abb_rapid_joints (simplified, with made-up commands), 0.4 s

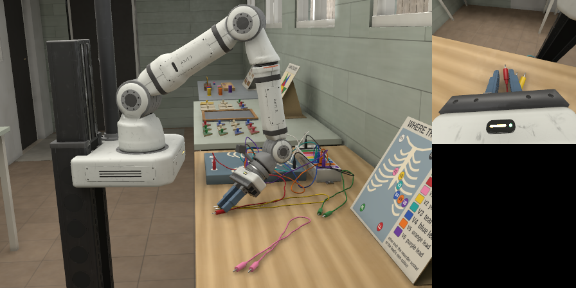R joints 12 53 120 -38 58 -5, 326 -174 824, -69 -38 -62, -48 87 -1, 21. Torso joints 542. Base. Camera 410 -1461 1312, -8 97 -23, 100 7 -3
MoveAbsJ [11.8,52.8,119.7,-37.7,57.6,-5.4], v10, fine, tool0;
g_MoveTo 20.7;
Set_torso [542.2];
Set_base [0.0,0.0,0.0];

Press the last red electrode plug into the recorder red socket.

MoveAbsJ [12.0,54.5,119.5,-38.8,56.3,-4.4], v30, fine, tool0;
